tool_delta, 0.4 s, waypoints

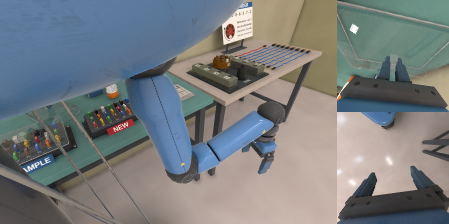R 295 568 430, 0 100 0, -24 0 97, 94. L -761 549 864, 19 92 33, -87 0 50, 18. Base. Camera 614, -4 60 80, 100 6 0

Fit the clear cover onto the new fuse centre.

R500500500 L461491416499499498492 B500500500
